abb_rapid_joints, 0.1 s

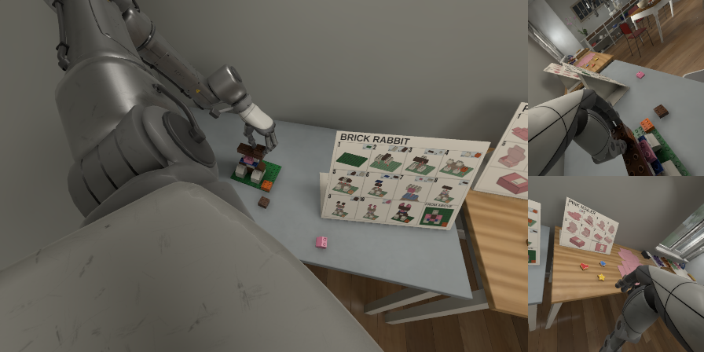R joints 23 47 -4 126 40 -100 34, 588 -381 355, 0 0 -100, 100 -2 0, 104, tips 9 -10 133, 25 112 135, 7 113 135, -11 113 131. L joints 32 99 -90 99 -8 30 56, 394 512 154, -1 0 -100, -51 86 0, 25, tips 15 -30 134, 25 -71 135, 7 -71 135, -11 -46 60. Torso joints 828. Base. Head 55 55. Camera 95 60 766, 33 47 -82, 82 -57 0
T_ROB_R: MoveAbsJ [23.0,46.6,-3.6,125.5,40.5,-99.8,34.0], vmax, fine, tool0;
T_ROB_R: g_MoveTo 103.7;
T_ROB_R: Set_thumb [8.7,-10.2,133.0];
T_ROB_R: Set_index [24.9,112.3,134.9];
T_ROB_R: Set_middle [6.5,112.7,135.3];
T_ROB_R: Set_ring [-11.4,113.1,131.3];
T_ROB_L: MoveAbsJ [31.7,98.9,-89.7,99.2,-7.8,30.0,56.4], vmax, fine, tool0;
T_ROB_L: g_MoveTo 25.0;
T_ROB_L: Set_thumb [15.2,-29.9,133.6];
T_ROB_L: Set_index [25.1,-71.2,135.1];
T_ROB_L: Set_middle [7.2,-71.1,134.8];
T_ROB_L: Set_ring [-10.7,-46.2,60.1];
Set_torso [828.4];
Set_base [0.0,0.0,0.0];
Set_head [54.9,55.0];

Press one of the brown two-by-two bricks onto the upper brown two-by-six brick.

T_ROB_R: MoveAbsJ [23.1,46.6,-3.7,125.4,40.4,-99.8,34.0], vmax, fine, tool0;
T_ROB_L: MoveAbsJ [31.1,97.9,-89.6,98.6,-7.3,29.6,55.7], vmax, fine, tool0;
T_ROB_L: g_MoveTo 10.1;
T_ROB_L: Set_thumb [18.2,-71.9,114.6];
T_ROB_L: Set_index [22.2,-48.5,127.0];
T_ROB_L: Set_middle [5.9,-49.5,124.7];
T_ROB_L: Set_ring [-10.7,-46.0,60.4];
Set_base [0.1,-0.1,0.0];
